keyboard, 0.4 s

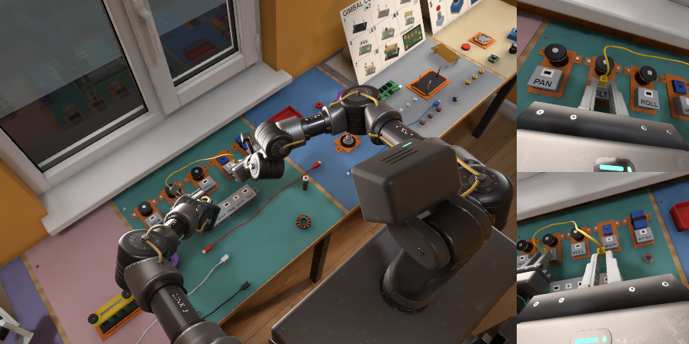R -113 994 702, -44 72 54, 77 -1 64, 13. L -303 1080 634, -51 61 61, 77 0 64, 22. Base. Camera 1130, -4 83 56, 100 5 0

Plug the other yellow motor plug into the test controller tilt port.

R> x13 L> d11 r57 s43 k1 e6
